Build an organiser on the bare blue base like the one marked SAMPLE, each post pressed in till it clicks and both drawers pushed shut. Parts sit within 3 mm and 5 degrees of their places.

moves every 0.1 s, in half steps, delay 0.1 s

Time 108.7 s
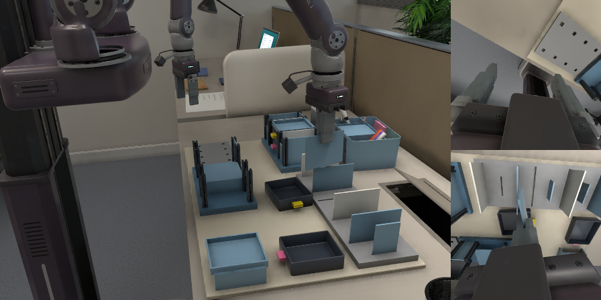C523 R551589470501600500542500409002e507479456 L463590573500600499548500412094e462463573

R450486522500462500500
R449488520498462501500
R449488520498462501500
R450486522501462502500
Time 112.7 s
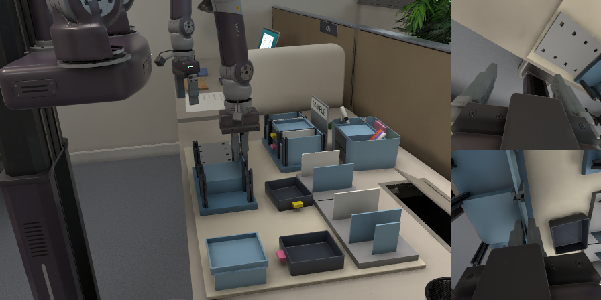C523 R503609493501600501599499516022e490484481 L463590573500600499548500412094e462463572

hold
hold
hold
R500476497
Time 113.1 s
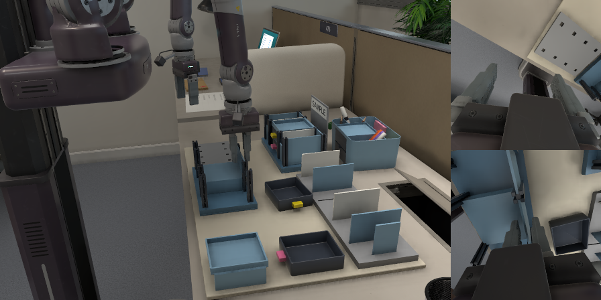C523 R503609493501600500599499516022e490484481 L463590573500600499548500412094e462463572

R502454493500502500500
R515444474500512500500
R532450454500524500500
R547472438500532500500
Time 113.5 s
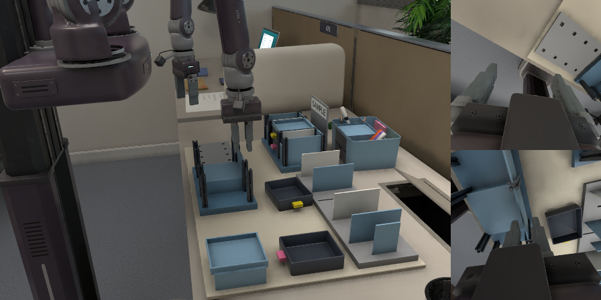C523 R506600490501600501600499510022e489477478 L463590573500600499548500412094e462463572

R555492432500536500500
R556500428500540500500
R556502428500540500500
R555502426499540498500
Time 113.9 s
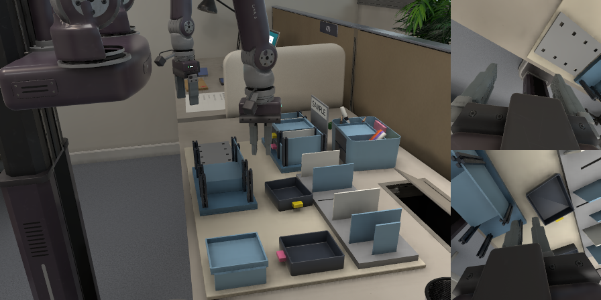C523 R518598475501600501598499482022e496474467 L463590573500600499548500412094e462463573

R555500426499538498500
R556500428500538500500
R556502428498540501500
R558502426499540498500
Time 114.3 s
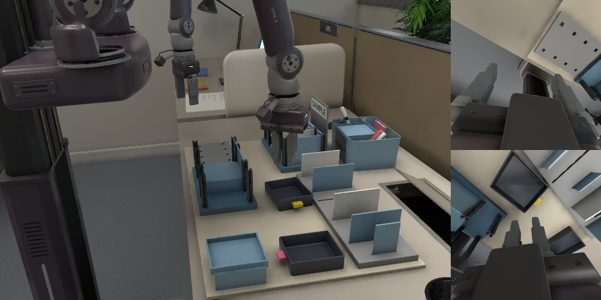C523 R530598460500600501589500455022e503476454 L463590573500600499548500412094e462463573

R554502427499538498500
R555502429499538498500
R556502428499540498500
R558502426500540500500
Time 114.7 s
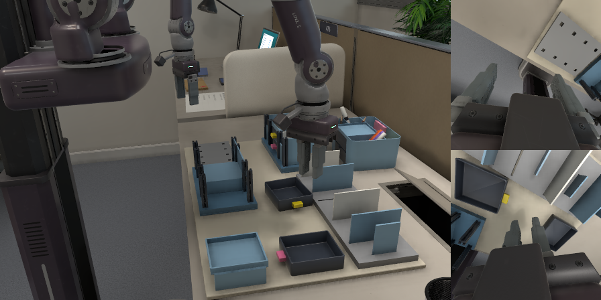C523 R542599445501600501573500432022e507480443 L463590573500600499548500412094e462463573

R556502428500538500500
R556502428499538498500
R556500428499540498500
R555500429499540498500
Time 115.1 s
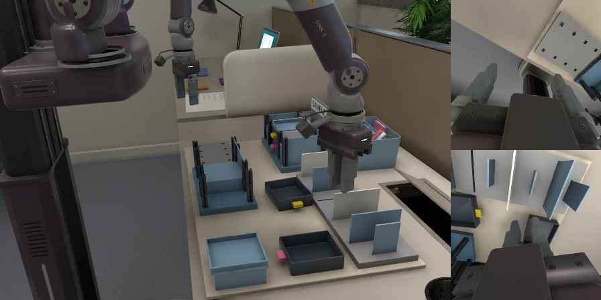C523 R554599429501600501550500414022e511486432 L463590573500600500548500412094e462463573

R553502430499538498500
R555502429499538498500
R552506434500534500500
R534520457500524500500
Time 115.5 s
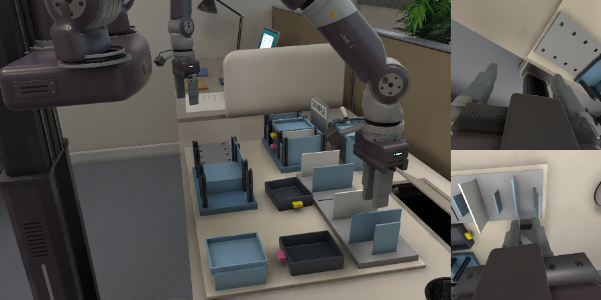C523 R566600414501600500524500403022e514495424 L463590573500600500548500412094e462463573

R516532478499512498500
R505524493
hold
hold
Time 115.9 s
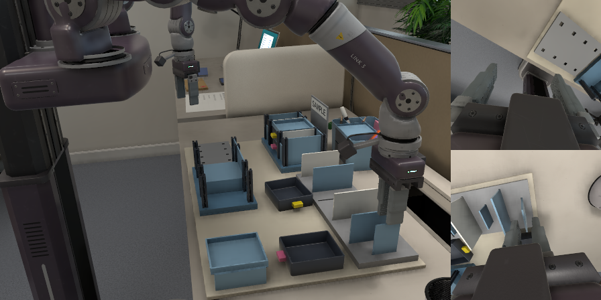C523 R570605410500600500516500401022e514506420 L463590573500600500548500412094e462463573

hold
hold
hold
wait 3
R497514503
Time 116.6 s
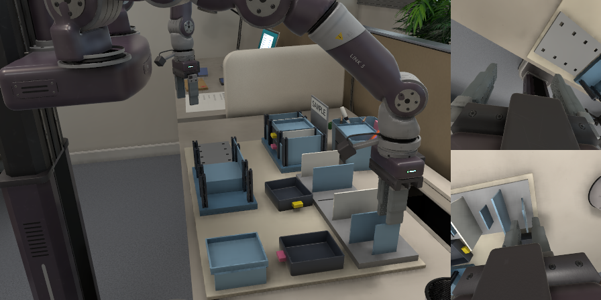C523 R570605410501600500516500401022e514506420 L463590573500600500548500412094e462463573

R497530503
R497536500
R499532498
R497520500
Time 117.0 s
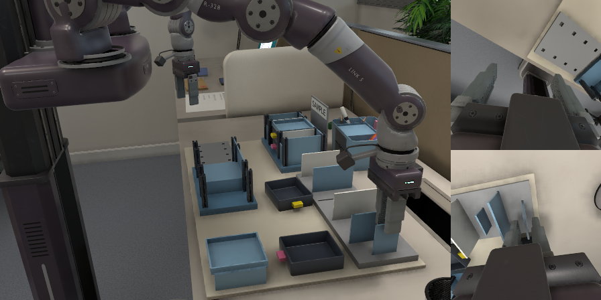C523 R570611410500600500516500401022e514512421 L463590573500600500548500412094e462463573

hold
hold
R497498500500502500500
hold
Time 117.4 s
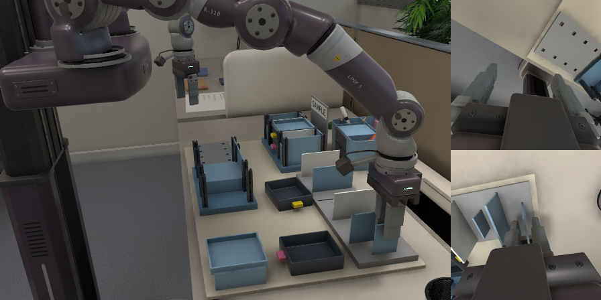C523 R570613410501600500516500401022e514514421 L463590573500600500548500412094e462463573

R499498498500500500478
hold
hold
hold
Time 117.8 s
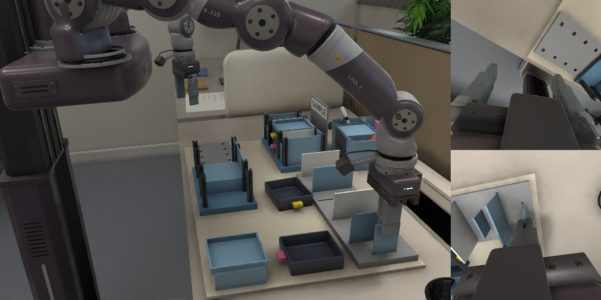C523 R570613410500600500515500401002e514515421 L463590573500600500548500412094e462463573

hold
hold
R499476496
R499450498
R496422501499498498500
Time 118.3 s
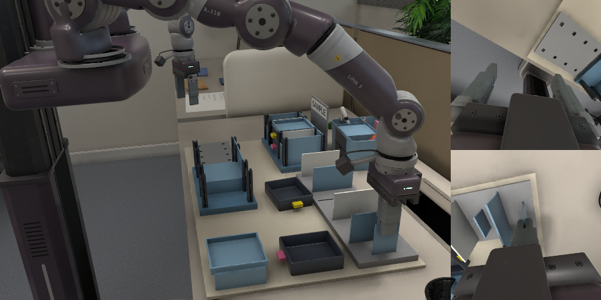C523 R569612410500600501515501401002e514513420 L463590573500600500548500412094e462463573

R487404509500494500500
R471408525501482502500
R459424541500472503500
R450454549500466503500
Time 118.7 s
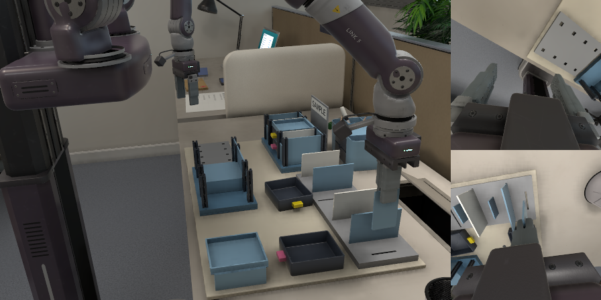C523 R567594413502600501522500402002e513492422 L463590573500600500548500412094e462463573

R447476551500462503500
R444488551501462502500
R442490552501462502500
R442490552500462500500
